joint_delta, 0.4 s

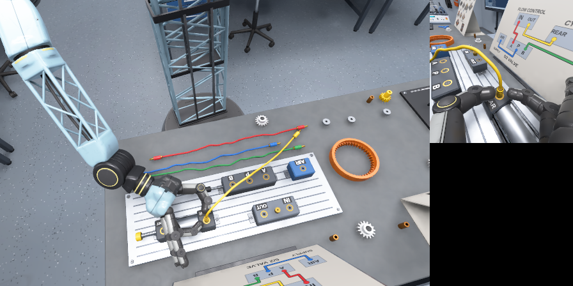R joints 72 90 43 89 38 32 -56, 737 -247 85, 66 64 -41, 71 -70 5, 20, tips 0 -23 158, 30 124 157, 0 21 160, -30 125 157. Torso joints 774. Base. Camera 906 -273 781, -48 18 -86, 37 93 -2

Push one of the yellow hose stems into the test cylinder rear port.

R501507505500504495496500t500499500i500500500m500500500r500500500 B500500500
